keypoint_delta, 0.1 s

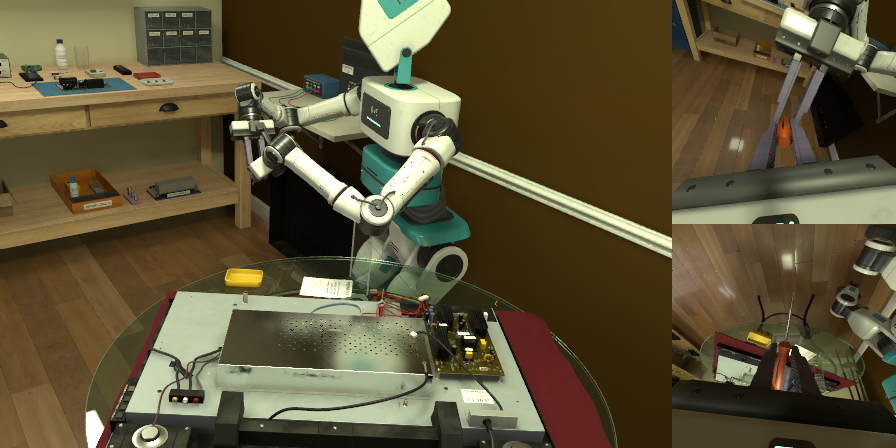R -192 669 1778, 21 82 -54, 93 0 36, 26. L -183 657 1754, -29 58 76, 71 -41 58, 24. Base. Camera 888, 3 42 91, 100 -6 0

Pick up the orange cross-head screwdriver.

R500500500524499509477499491 L500500500483510486517491513 B500500500
